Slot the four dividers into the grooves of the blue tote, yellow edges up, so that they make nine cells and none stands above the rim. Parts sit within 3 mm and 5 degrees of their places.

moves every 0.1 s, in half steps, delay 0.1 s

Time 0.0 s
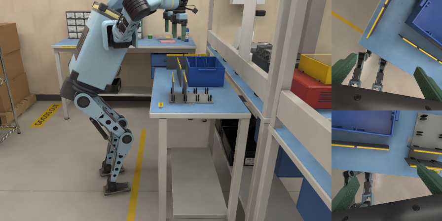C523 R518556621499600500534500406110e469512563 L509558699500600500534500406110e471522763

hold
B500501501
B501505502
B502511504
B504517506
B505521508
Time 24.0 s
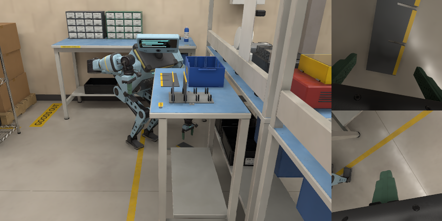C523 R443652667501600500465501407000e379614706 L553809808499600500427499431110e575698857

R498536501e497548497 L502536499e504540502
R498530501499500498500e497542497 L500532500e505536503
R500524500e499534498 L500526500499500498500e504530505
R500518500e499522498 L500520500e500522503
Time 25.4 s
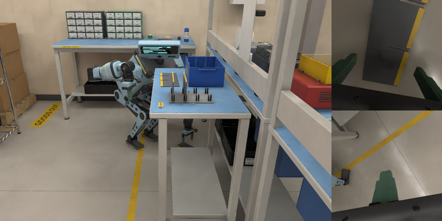C523 R443661667502600500465500406000e379628705 L553822807499600499427499431110e575711857

L491554505
L494536502
L498518504
hold
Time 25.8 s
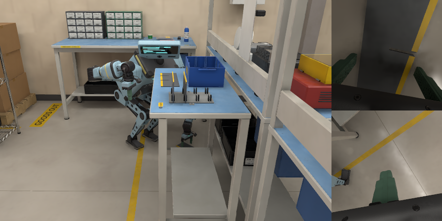C523 R443661667502600500465500406000e379628705 L552832808499600501427500431110e568716853

L502500499
hold
hold
L497504497503500497500
L496508495505500493500
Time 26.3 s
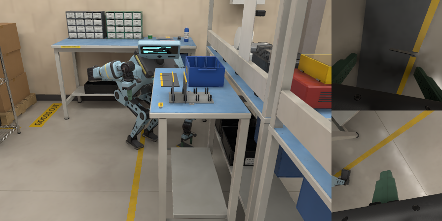C523 R443661667502600500465500406000e379628705 L552833808500600501427500431110e568717853

L496510495505500493500
L499510498505500493500
L499508498505500496500
L498508501
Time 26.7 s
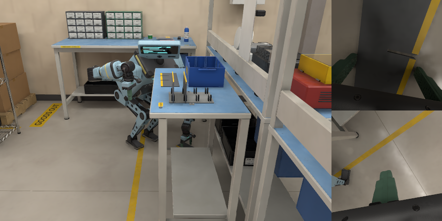C523 R443661667502600500465500406000e379628705 L551835807504600504427506432110e565718849

L503506503
L504502505
L505502506
L505502506500500500500
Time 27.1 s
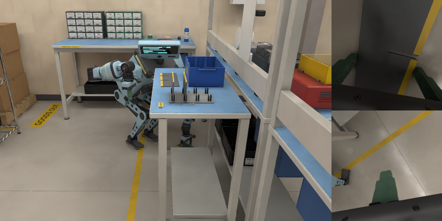C523 R443661667502600500465500406000e379628705 L552836808504600505427506431110e564719849

L504502505498500501500
L504504505495500504500
L501506502494500505500
L501506502494500505500
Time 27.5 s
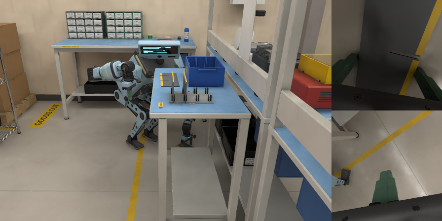C523 R443661667502600500465500406000e379628705 L552837809502600502427503431110e565718850

hold
L500502500
L500502500500500500500
hold
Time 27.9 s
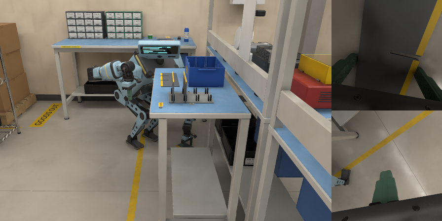C523 R443661667502600500465500407000e379628705 L552837809500600500427500431110e565718851

hold
L500500500500500500474
hold
hold
hold
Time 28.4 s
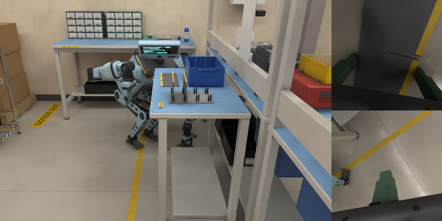C523 R443661667502600500465500406000e379628705 L552837809499600500427499431107e565718851

hold
L500488500
L499472498
L497448500
L489430499
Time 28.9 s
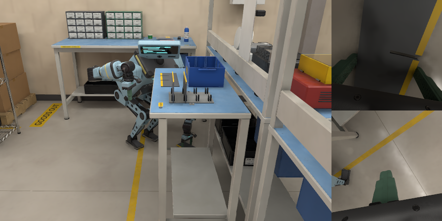C523 R443661667502600500465500406000e379628705 L552835809499600500427499431107e567717853

L476422500
L466428500
L469446501
L479466500
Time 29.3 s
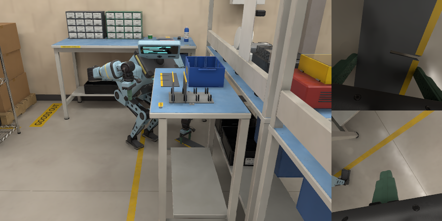C523 R443661667502600500465500406000e379628705 L547819809500600500427499431107e575711860

L490484501
L497494500
hold
hold
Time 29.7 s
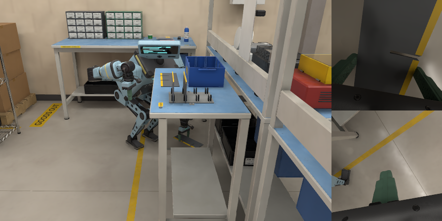C523 R443661667502600500465500407000e379628705 L545814809499600500427499431107e576710861

hold
R500496500 L500498500
R498490501e500486503 L500492500e500494500
R498484501e498478504 L500484500e498488501
R500476500e500470506 L500476500e497480503
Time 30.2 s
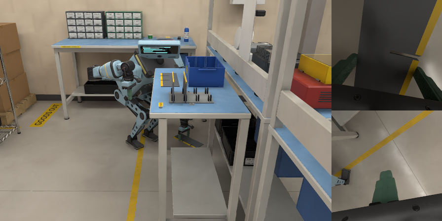C523 R443660667502600500465500406000e379627705 L545813809499600500427499431107e576710861

R500470500e501462504 L500470500e495474504
R498460501e501452507 L502462499e494466505
R498454501e499444508 L502454499e494460505
R500448500e501438510 L500448500e497454505
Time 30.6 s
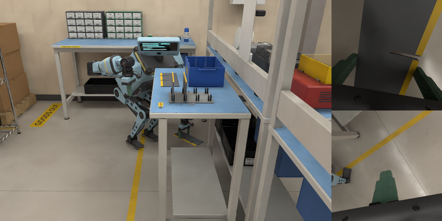C523 R443652667501600500465500407000e379619706 L545805809499600500427499431107e575704862

R501444502e501434510 L500444500e498452507
R498446501e501436510 L502446499e497452505
R498454501e498442510 L502454499e493454501
R500454500499500498500e499442508 L502456499e490454501
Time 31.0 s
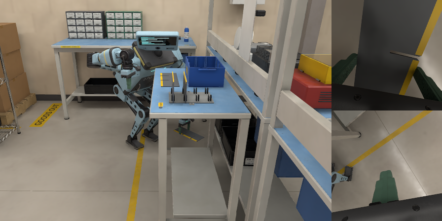C523 R443641668501600500464500407000e379605708 L545794809499600500427499431107e575694864

R500454500e499440508 L500456500e490454501
R500460500e499444508 L500458500e490454501
R500460500e501444507 L500458500e490454501
R500456500e501442507 L500456497499500498500e492452499
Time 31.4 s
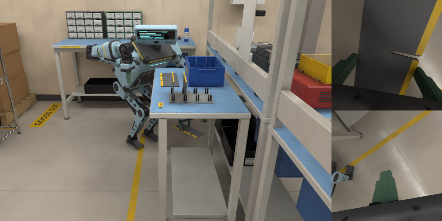C523 R443632668502600499465500406000e379593710 L545785809499600500427500431107e573683864

R500456500e501442507 L500458497e490454498
R500460500e501444507 L500460500e489456499
R500458500e501446507 L500458500e490454501
R502458499e502446506 L500458500e492454499
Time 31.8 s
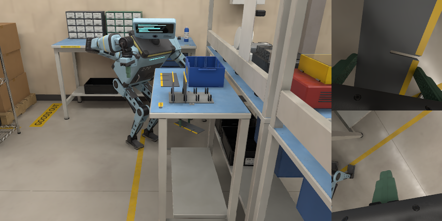C523 R443622668502600500465500407000e379580712 L545775808500600499427500431107e571673864

R502460499e502448506 L501460502e492456499
R500462500e502450506 L500460500e492456499
R500458500e502450506 L500458500e493456498
R500458500e502448506 L500458500e493456498
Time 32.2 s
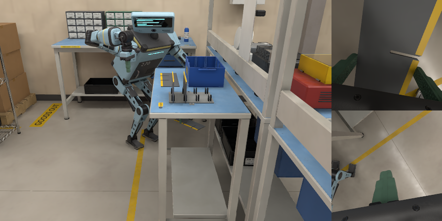C523 R443613668502600500464500407000e380569713 L545766808500600499427500431107e569664864

R500460500e502450506 L500460500e492458499
R500462500e501452504 L500462500e492458499
R502458499e503452503 L500458500e494456500
R502460499e503452503 L500458500e494456500
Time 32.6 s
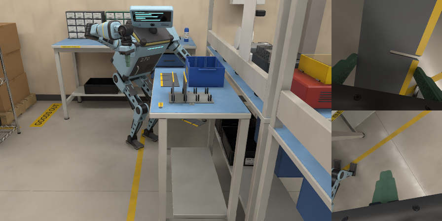C523 R443605668502600500464500407000e380558714 L546758808500600499427500431107e567654864

R502458499e504452505 L500458500e494456500
R500458500e504454505 L500458500e494458500
R500456500e504454505 L500458500e496458501
R500458500e503456503 L498458501e497458500
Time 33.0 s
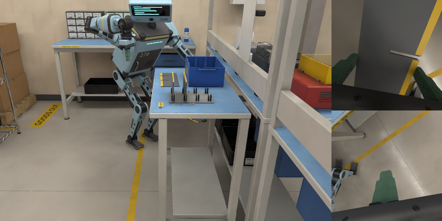C523 R443595668502600500464500407000e381547715 L545749808500600499427500431107e566644864

R500460500e503456503 L498458501501500502500e497458500
R500458500e503456503 L500458500e497458500
R502456499e503456503 L502456499e498458501
R502460499e503458503 L500460500e497460500
